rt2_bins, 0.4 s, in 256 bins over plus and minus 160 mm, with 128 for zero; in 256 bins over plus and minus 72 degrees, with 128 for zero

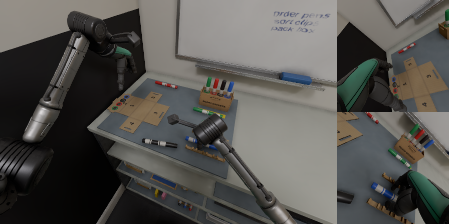R 464 -142 24, -1 0 -100, 90 -43 -1, 17, tips 15 24 124, 15 70 125, 6 43 74, -10 41 66, -21 39 59. L 630 130 203, 1 0 -100, -97 23 -1, 96, tips 15 12 123, 21 -106 124, 4 -106 125, -13 -107 122, -28 -104 102. Base. Head -2 36. Camera 146 -3 491, 72 -3 -69, -3 -100 0

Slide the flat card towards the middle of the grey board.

0 128 128 154 128 128 128 209 128 128 128 128 128 128 128 128 128 128 128 128 128 128 128 137 122 97 128 128 132 0 128 128 128 128 128 128 128 128 128 128 128 128 128 128 128 128 128 128 128 128
